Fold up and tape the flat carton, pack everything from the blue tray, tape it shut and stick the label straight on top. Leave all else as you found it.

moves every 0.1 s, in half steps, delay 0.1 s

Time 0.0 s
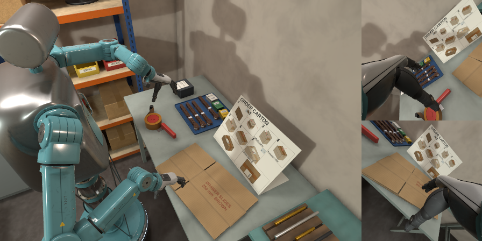C545 R482716366500600500586500551096t515488623i521606624m504606625e415665297 L476666461500600500414500450096t515512623i521394624m504394625e409628506

hold
B502496497
B507487489
B513474479
B518462470
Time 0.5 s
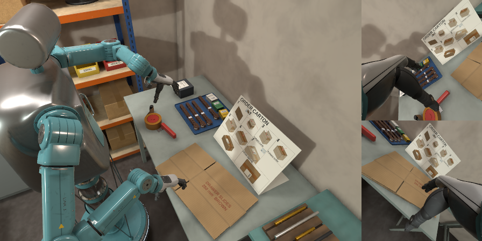C545 R484715362500600500587500549096t515488623i521606624m504606625e415665295 L480666457500600500413500451096t515512623i521394624m504394625e413628504

B522452464
B524448460
B525447458
B524450460
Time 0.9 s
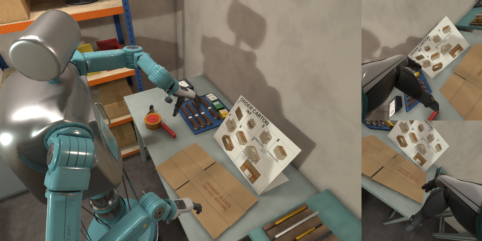C545 R498716335500600500592500538096t515488623i521606624m504606625e421665279 L505666431500600500408500462096t515512623i521394624m504394625e441628487

B521456466
B516466473
B510478482
B504491492
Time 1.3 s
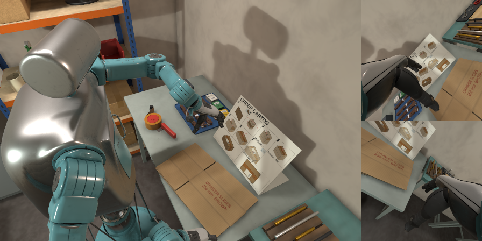C545 R507716311500600500596500529096t515488623i521606624m504606625e426665262 L524666406500600500404500471096t515512623i521394624m504394625e467628466

hold
hold
hold
hold
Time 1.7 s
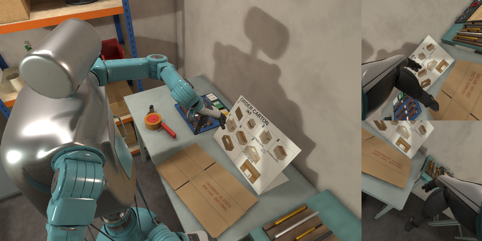C545 R507715311500600500596500529096t515488623i521606624m504606625e426665260 L524666405500600500404500472096t515512623i521394624m504394625e470628464

hold
hold
hold
R500504500 L500504500e499512498
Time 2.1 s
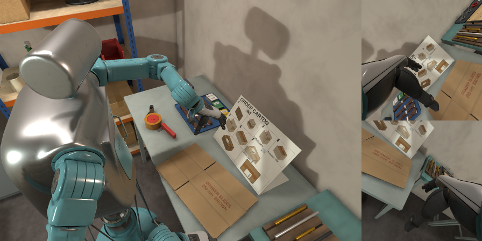C545 R507715311500600500596500529096t515488623i521606624m504606625e426665260 L525666405500600500404500472096t515512623i521394624m504394625e470628464

R500516500e498518505 L502516499e500546494
R500532500e497536508 L500532500e499580487
R500546500e495546508 L500548500e499598485
R500554500e495550510 L500556500e496600484
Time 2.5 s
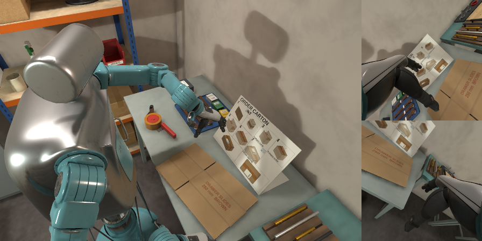C545 R507720310500600500596500529096t515488623i521606624m504606625e425669260 L525671405500600500404500472096t515512623i521394624m504394625e470637463

R500552500e495548508 L500554500e499590485
R500546500e498546505 L500546500e501580487
R500546500e498546505 L500544500e501580485
R500546500e497546508 L500546500e499584481
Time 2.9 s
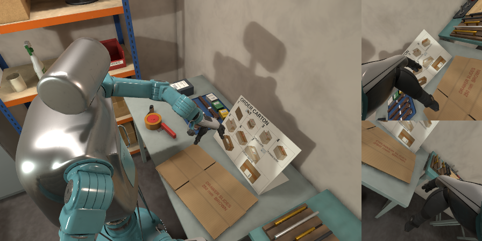C545 R507731310500600500596500529096t515488623i521606624m504606625e424679262 L525682405500600500404500472096t515512623i521394624m504394625e470657460

R500538500e496542506 L500538500e500580477
R500522500e499534503 L500522500e503568475
Re498518501 Le500540478
hold
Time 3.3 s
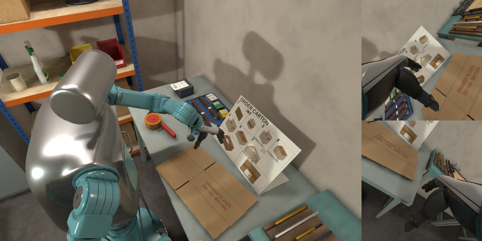C545 R507738310500600500596500529096t515488623i521606624m504606625e423687263 L525688405500600500404500472096t515512623i521394624m504394625e470673455

hold
L498502501
hold
R503500501t500502501i500498501m500498500 L499502503498500501500t500498501i500502501m500502500
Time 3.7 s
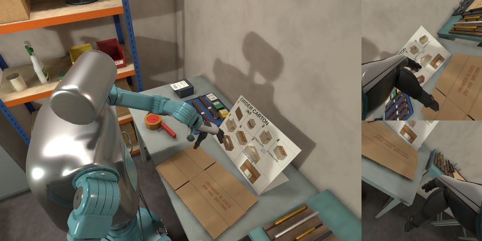C545 R507738310500600500596500529096t515488623i521606624m504606625e423688263 L525688405500600500404500472096t515512623i521394624m504394625e470675454

R519504510507494489500t500507501i500493501m500492500 L487516528483500506500t500493501i500507501m500508500e478508545
R543508522512486476500t500511501i500489501m500488500 L474532561467502515500t500489501i500511501m500512500e447524580
R562508534518480469500t500512500i500487500m500488500 L464550586456504513500t500488500i500513500m500512500e409548599
R573506541522476473500t500512500i500489500m500488500 L458562591455506504500t500488500i500511500m500512500
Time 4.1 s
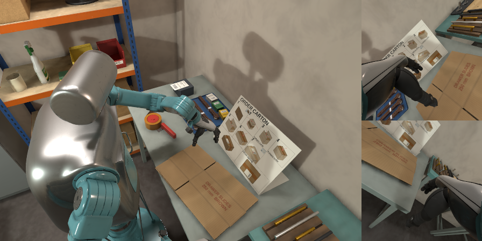C545 R513739314510599506593488534084t515497624i521596626m504597625e424689264 L521692412494599484404490473084t515503624i521404626m504403625e465677462

R580504542523474483500t500512500i500489500m500488500 L453576584464502495500t500491501i500505501m500503500
R587496542521474492500t500506500i500497500m500498500 L452584576477496483500t500497500i500501500m500501500e348554562
R588486541514478503500t501517499i500489499m500495499 L451592568491490476500t500496500i500502500m500501500e347546541
R588478541509482512500t500503500i500497500m500496500 L450596560503484475500t500484499i500510500m500507500
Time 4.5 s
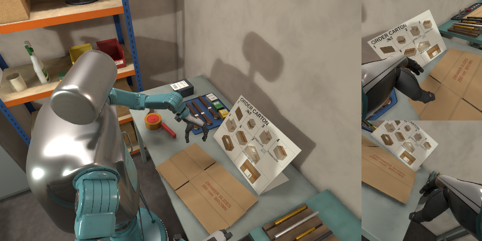C545 R531739324518596523584473547062t515509624i521585625m504587625e441688260 L511708429501593462403491476068t516493625i521412626m504410625e437689480

R586476546501488519500t500511499i500492499m500494499 L447596546516476481500t499500500i500501500m500503500
R581476550492492524500t499495500i500502500m500498500 L443592537527468487500
R578480558483496523500 L440574527532462501500
R575484563475500518500 L438554523533458513500t500504500
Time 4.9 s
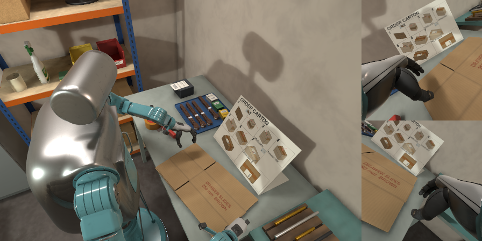C545 R548734334501597522583486555050t515516624i521579625m504581625e467686264 L500728439518596477409507458062t515491625i521414626m504413625e411696481

R566490562472502504500 L439530521528458524500
R552494553474504493500 L441514518521464528500
R533496537482504492500 L455504511513476523500
R519496521489502493500 L472502504508486516500
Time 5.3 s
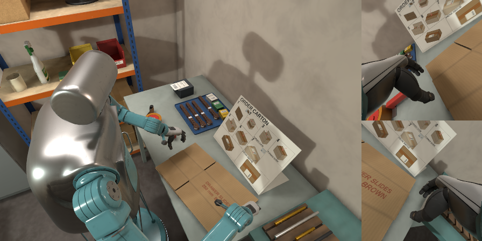C545 R560733345499600504584499554055t515512624i521582625m504582625e484689282 L488734444506600498423503437065t515493625i521413626m504413625e408702473

L488502502
R501502504 L498500501501498504500
R501500502 L500500500
R500500500
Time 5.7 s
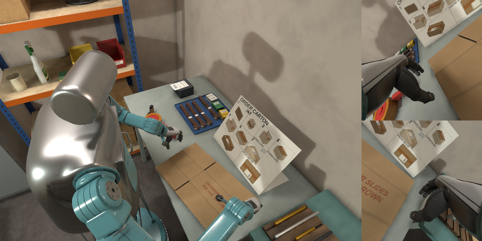C545 R562733347501600501584499554055t515512624i521582625m504582625e487690286 L485734444501600501425501433065t515493625i521413626m504413625e409703471

hold
R500514500 L500514500
R500540500 L500542500
R499562503 L500566500
R499570503498500501500 L500572500e485502495
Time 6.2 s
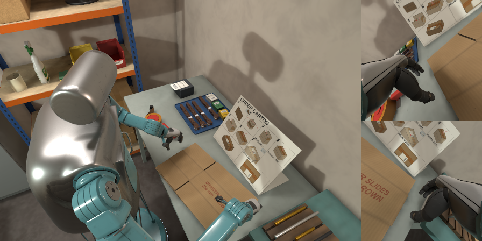C545 R562736347501600501584499554055t515512624i521582625m504582625e486691286 L485738444501600501425501433065t515493625i521413626m504413625e408703470

R499564503 L500564500e490500495
R500548500 L499548503
R498530501 L498530501
R498514501
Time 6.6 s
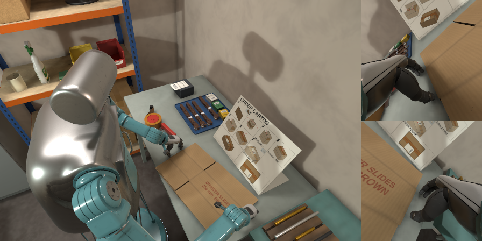C545 R562749347500600500584500554055t515512624i521582625m504582625e484694290 L485751444501600501425501433065t515493625i521413626m504413625e405704469

hold
Lt502500500
hold
Lt502499500
R500496500 L499506498
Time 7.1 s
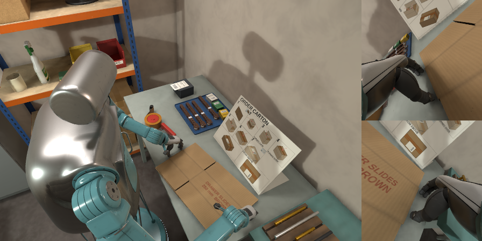C545 R561751347500600500584500554055t515512624i521582625m504582625e484694290 L485751444501600500425501434066t514494624i521413626m504413625e405704469

R497494499500502500500 L500502496i500500499
R493496503 L507500489
R489498511 L511500485t503499500
R490498514 L510500488493500494500
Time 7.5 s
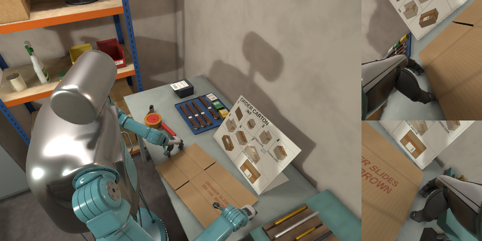C545 R560750347500600500585500553055t515512624i521582625m504582625e483695290 L486751443501600500425501434065t515493624i521413625m504413625e406704468

R492500514 L507500491485500489500
R492496512 L504498494477500483500i500500501
R492492512t503500501 L502496495471500479500
R495488508t504499501 L500494496467500476500t505500501i502500501
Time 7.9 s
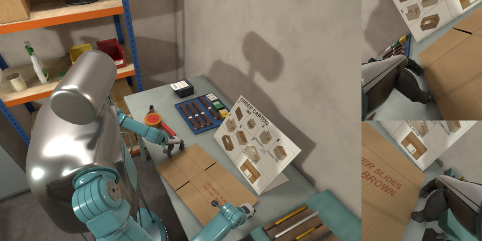C545 R559749349501600500585499553055t512512624i520582625m504582625e483695290 L487750442509599490426500433065t513493624i520413625m504413625e403704469

R498486505t505499501i502500501 L502492495467502474500t506500501e456474532
R499482503 L503492492467502474500t507501501m500500501
R500480500t506499500i503500500 L507494489465500475500i503500500
R502476499t507499500 L510496486467500476500t508501500
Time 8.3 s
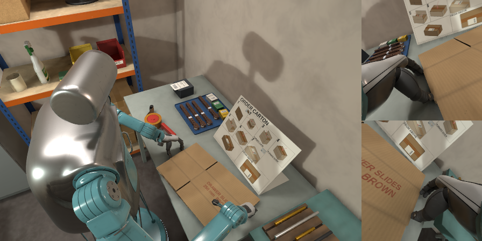C545 R560746348501600499585499553055t512512625i519582626m504582625e483694289 L488749441525592469425498434064t512492625i519413626m504413626e394699475

R504476499 L511498483470502477500t506502500i503498500
R501484502t508498500i504499500 L509498484479502484500t504497500i502502500m500502500
R496494506 Lt503492500i501505500m500503499
Rt508498500 Lt503494500m500502499
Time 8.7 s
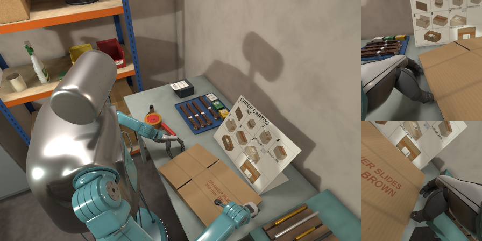C545 R561742346501600499585499553055t513512624i520583625m504582625e485693287 L489749440536582455425497434064t512492624i520413625m504414626e388696476

Lt503496500i502504500
Rt508499500 Lt504499500i502503500m500499500
R493490511 L505498492495506498500t504501500i502502500
R493464511506498504500 L507498491491514493500m500498500
R490440514511498507500i503499501 L507500491488522492500i502502500
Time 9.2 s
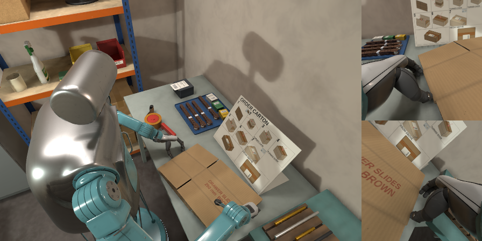C545 R561741346501600499585500553056t514511624i521582625m504582625e485692287 L489749440535581454424496435061t512490624i518413625m504415625e388696476

R488426519511500507500 L509500490485530493500t502502500i503501500
R484426525509500507500 L511498489478530498500t500504500i502500500m500497501
R480430531509498507500i502501500 L513494489471524507500t500504500m500497501
R475438535510498509500t507501501i501501500 L513490484464510518500t500504500i503499501m500496501
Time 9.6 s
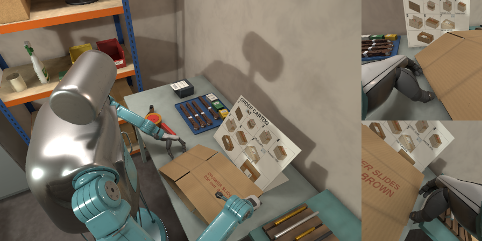C545 R560726348498600505585499553056t515510624i522581626m504582625e487689285 L490749439530575441415493448064t515492624i517412624m504415624e392690485

R471446537512500510500 L516488481460494524500i504499501m500495501
R470452539514500510500t506502501 L516488475461480526500
R468460540517504511500 L517488470464472524500i505501501m499495501e515516490
R467470538518512513500t505502500i500502500 L515488466473468519500i505502501e501530474
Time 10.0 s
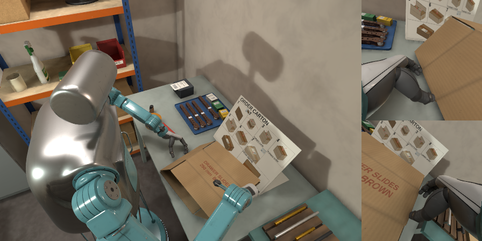C545 R555714355493599512585500553056t517510625i523581626m504582625e490687286 L492746436523561424420468449070t515495624i518409625m505411625e400686490

R472480534520526518500t503500499i499501499 L513490467482466513500i505503501
R477492530516532530500 L508494471487466505500t500497500i503503501m500501500
R483506528507524547500t501501500 L503496480491468493500t500492501i501506501m500504500
R484516532499510560500t499498500i499503500m500503500 L500494489495474481500t502482499i499512500m500508499
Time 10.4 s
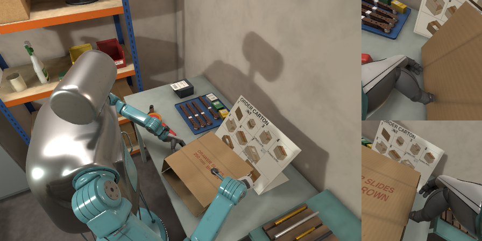C545 R549708362482595526591506540057t517510624i522582625m504582625e490689290 L495744431537553424438453437072t513495624i522407626m504409626e397693483

R480522538500502566500t499498500m500504500 L500492496498486467500t505468496i499520499m500512499
R476528539508498561500t499498500 L503492497503500456500t504468494i499520498m500512498
R480530531522498547500t500498500 L503490497508510452500t501511501i500497500m500501501
R480532527529502536500t500498500i500501500 L498492501512516457500t500525503i500491500m500497501
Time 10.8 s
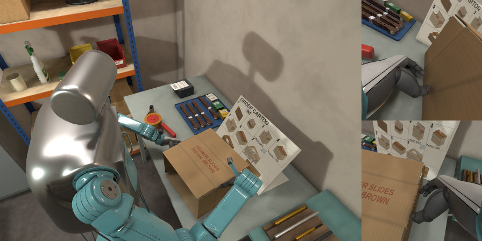C545 R544711369444578529581545537061t515509624i521585625m504585625e498687302 L496743430554542427436465432027t515467621i521428625m504421624e387699472

R473532531529510532500t500499500i500501500 L495494508511518468500t501531503
R469532535527514531500 L489498517509512479500i500499500m500501500
R469534535526514529500i500502500 L487502522507504489500t503510499i501499500m500501500
R472534528526514524500 L484504521504500494500t500495500i501502500
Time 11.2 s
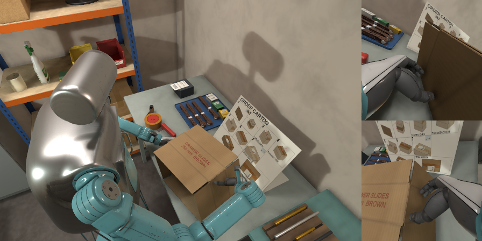C545 R538716376429554546571555544063t515507624i521585625m504585625e494692306 L495741432555534424423487438060t515494624i520419625m504419625e383699470

R479532519524516523500 L487502516t500480499i500508499m500503499
R493526505518516519500i501502500m500501500 L493500511497506503500t501469496i500515498m500507498
R509522484508514510500i501502501 L503496501487520511500t500499500i501496500m500498500
R520520469499512503500m500503501 L512494498479532519500t499510501i501489501
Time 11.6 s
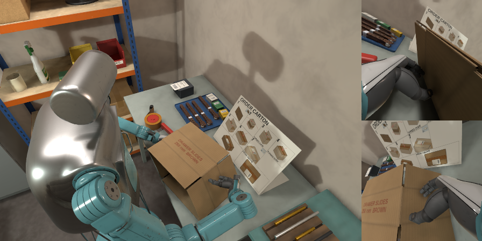C545 R534722380428533561566559546063t515507624i521587625m504584624e487698308 L492742435554534423421489439038t516478623i520427624m504423624e382697472

R525520465496512501500i500499500 L513494499477534524500t499509502i501489501m500498501
R529524459496510501500t500499500m500504501 L514492497475522531500t500506500i501493500m500498500
R536534448 L516488485472506538500t500501500i501497500m500500501
R538536449499500503500 L518484474476488543500t500507500i501492500m500494500
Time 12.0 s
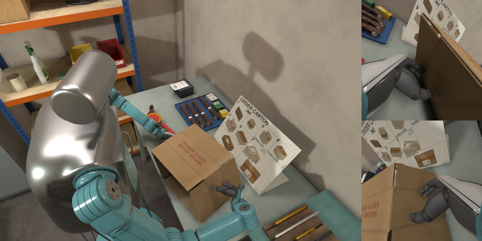C545 R539726373433533567569561539064t515507624i522587625m504586625e487697305 L494740434532527409415467460052t515485624i521417625m504420625e401684492

R534534459500494504500i499501500m499500500 L518484469484476542500t500502500i500497500m500498500e535482513
R524526472501492504500m500499500 L515488471496474534500t500506500i500496500m500495500e519500499
R513518484503492503500 L512492476501478521500e507514491
R505510496503494503500 L508496482504486511500i500499500
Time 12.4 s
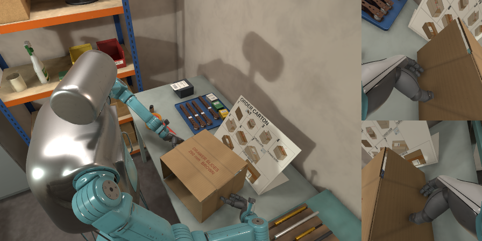C545 R546733364430530565566562542066t515506624i521587625m504588626e494691307 L497737429538525411434440455061t515490624i521412625m504416625e409679496

R498504505t501501501 L508498486
R495490508497502508500 L505488492493498505500i499501500
R492472507494508519500 L502470493480496510500
R488458509492514531500t505502501 L500456500471492515500
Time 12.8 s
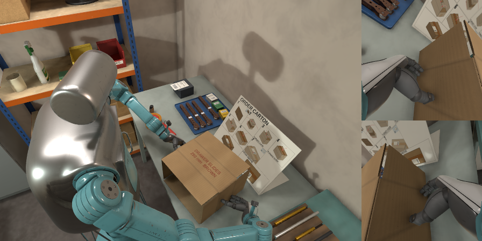C545 R546733363428527563563564544067t512505624i521587625m504588626e497689309 L499736427542528414442435451066t513493624i521411625m504413626e410680495

R485456510488518537500t504503500i500497500m500499499 L498452507468492518500t504501501i500502501e504464522
R482456515486520537500t503509500i500493500m500497499 L500452511468494523500t505501501
R479458519484522538500t503515499i500490500m500495499 L499454515469494525500t506501501i501502500
R477464519486522537500t503514499 L503458518471494524500
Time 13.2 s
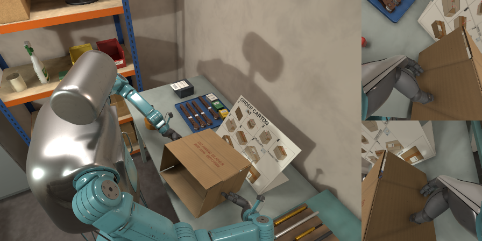C545 R544724365430515570550580533062t513508624i520584625m504586625e495690306 L498727429544515411454419464066t512494624i520412626m504413626e411672500

R475472520489520532500t503505500i500499500m500499500 L503466520474496523500t504496500m500501500
R476474522490520530500t502486501i501509500m500504501 L505472526478496521500t502489500i500503500m500503499
R473474525487522533500t502482501i501510500 L505472530479494523500t501486499i499506500m500504499e495474508
R468474529486524535500t502480500i501510500 L505472535478496527500t501502500i500499500m500499500
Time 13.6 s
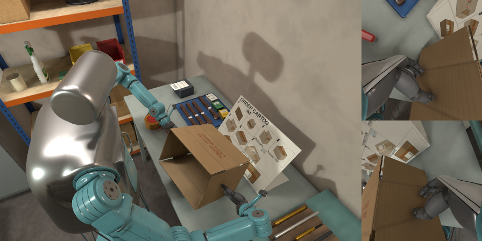C545 R541717368439505579532593519048t515519624i521580625m504584625e492693305 L497720434545505411470407479062t514491624i521414625m504414625e414659505

R465478532483520534500t501485499i500507500 L506474538480502531500t502509500
R468480534481516535500 L509476540480508533500t502512501
R470484535481514535500t500497500e501498502 L509480541483512534500t503509500m500498500
R469488535483512534500t499500500i500501500e504494499 L509484541483514534500t502507500
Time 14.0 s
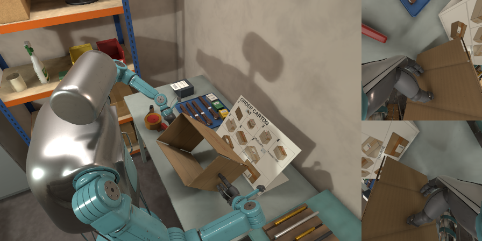C545 R536712373450501587510599504075t516499624i521590625m504587625e489696305 L497714442544501410492400494063t514492624i521413625m504414625e412657505

R469494535484510536500t499502500i500500499e506496504 L510488539485512534500
R470498535484510536500t498504500i500499500e508496503 L510494539486512535500
R472502534484510536500t499506501i500498500e505498509 L510500537486512535500m500498501
R473506531484510536500t499506501i500497501e502500516 L510502532486510535500t501501500
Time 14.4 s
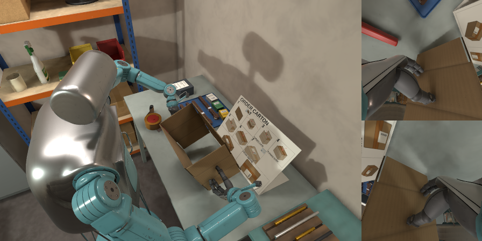C545 R531711380458500591484598493075t516499624i521590625m504587625e490695305 L498712451535501406518402506069t516497624i521412625m504413625e418658505

R475512529486508537500t499507500i500497500e503500520 L509506529487510535500
R478516527486508537500t499506500i500497500e508496514 L509512524487510535500t501500500
R482522526486506537500t499506500e510494515 L510518520488508537500t500499500
R485524523487506535500 L510524515488506537500
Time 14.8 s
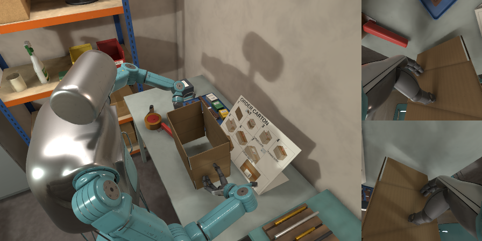C545 R526713385464499593458589485068t515505624i521588625m504588625e491694308 L498714458529499404543411513069t516496624i521412625m504412626e429661501

R487524518491504527500 L508524510491504527500t500499500
R490522512494502517500 L506522504495502515500t500499500m500501500
R493514509497500508500 L504514499498502507500t500498500
Ri500501500
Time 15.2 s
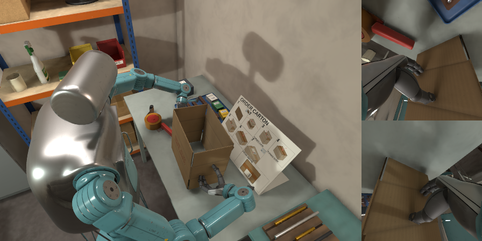C545 R525718387468498595440578482065t514507624i521587625m504588625e492694311 L499718462526498403560422517069t515495624i521412625m504411626e439665496

Rm500499500 Lm500502500
R496500506t503501500
Lt501498500
R498500501t504501501 L503502501
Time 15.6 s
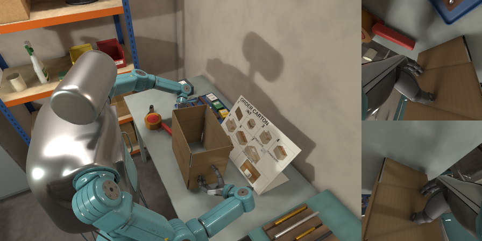C545 R525719387468498595440578481064t513507624i521587625m504587625e492694311 L499719462526499403562423518068t515495624i521412625m504412625e440666495

R502500489 L501502513
R505494473t503496501i500504500m500504500 L495496526t500503500i500496500m500496499
R507484461t500494500i500505500m500505500e505490464 L485486534t500505500m500495500
R504478464t499495499e507486461 L482480532
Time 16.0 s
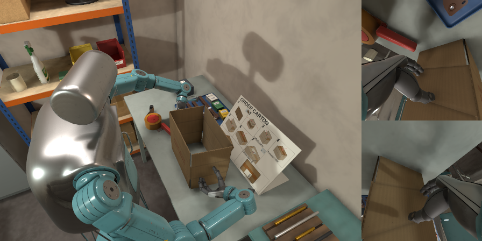C545 R525718384468498595440578481068t517506625i521589625m504589625e492694310 L498718465525499403562423517069t515495624i521410625m504411625e440666495

R502484476i500501500 L487484522
R499492487 L495492510t500501500
Rt499499500 L498498505
hold
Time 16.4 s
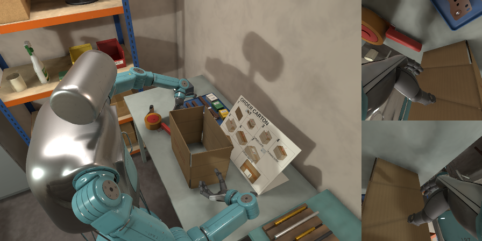C545 R526715379468498595440578481074t516502624i521592625m504592625e493692304 L496715469525499403561423517075t515498624i521409625m504408626e438664497

L500500500
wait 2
Lt500504500i500494498m500498499
Lt500516498i500482494m500488497
Lt498527492i500470488m500476492
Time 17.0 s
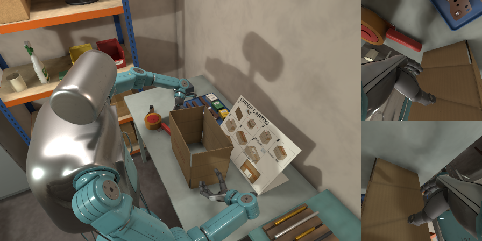C545 R526715379468498595440578481075t515502624i521592625m504592625e493692304 L496715470525499403561423517077t515499624i521407625m504408625e438664497

Lt500530485i500469484m500468486
Lt501522485m500477488
Lt499511490m500485490
Lt500504495
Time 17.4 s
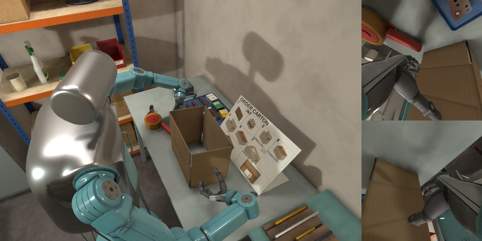C545 R526715379468498595440578481075t515502624i521592625m504592625e493692304 L496715470525499403561423517096t515532612i522373610m504376613e438664497

Lt500502497
R500498500501498497500t500503500i500497500m500498500 L500498500499500496500t501498502i500502502m500502502
R504496500510490481500t500508500i500492500m500492500 L501478502493506477500t500495505i500505504m500505504
R511492500519482461500t500512500i500488500m500488500 L503456503487512456500i500505504m500504504
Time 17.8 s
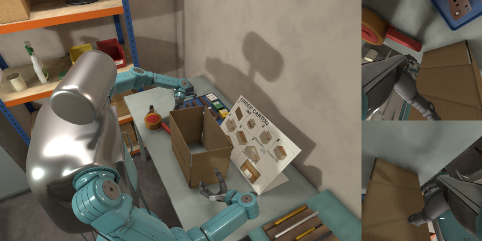C545 R526715379467498595440578481074t515502624i521591625m504591625e493692304 L496715469525498403561422517096t515536607i522371608m504370609e438664497

R515490499524476450500t500512500i500488500m500488500 L504444505487514443500t500496504i500504504m500504504
R515488499525474448500t500511500i500488500m500488500 L502440506485514439500t500496502i500503502m500501501
R513488499525472448500t500510500i500488500m500488500 L501440508489516438500t501501499i500501501m500501501
R512488498525472448500t500509500i500488500m500488500 L502440510491516437500t500499500i500504502m500502501
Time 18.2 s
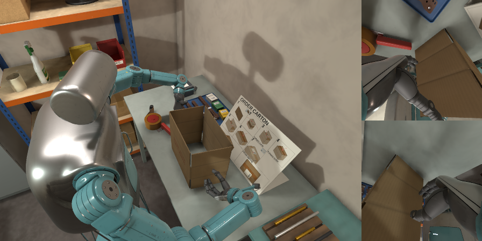C545 R527713379452497588471595488046t515516624i521576625m504577625e494691304 L496704470512482402530407521096t515530613i521376613m504375613e433662499

R514488497525470448500t500509500i500488500m500488500 L502438510494516438500t500491505i499508504m500505502e487480511
R515486499524468450500t500510500i500495500m500495500 L502438510498518439500t500499501i499500500m500501500
R515484499524468450500t500510500i500494500m500494500 L502440512500518438500t500497502i500502501m500502501
R513484499524466450500t500506498i500494498m500496498 L503442514503518439500t500505498i500495498m500498500
